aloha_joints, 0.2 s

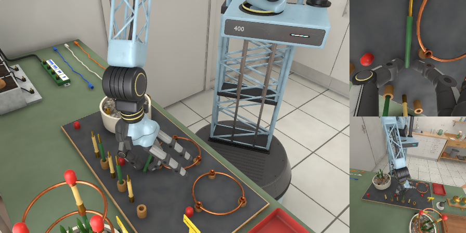R joints 40 54 24 101 -27 33 -97, 678 -223 37, -1 10 -99, -9 99 10, 15, tips 0 -20 175, 30 124 157, 0 18 178, -30 124 157. Torso joints 562. Camera 1207 55 684, -74 -26 -62, -32 95 -1
[0.696, 0.949, 0.421, 1.761, -0.470, 0.583, -1.688, 0.10, 0.000, -0.020, 0.175, 0.030, 0.124, 0.157, 0.000, 0.018, 0.178, -0.030, 0.124, 0.157, 0.562]

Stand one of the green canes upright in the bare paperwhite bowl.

[0.697, 0.953, 0.422, 1.760, -0.469, 0.583, -1.690, 0.07, 0.000, -0.017, 0.175, 0.030, 0.124, 0.157, 0.000, 0.015, 0.178, -0.030, 0.124, 0.157, 0.562]
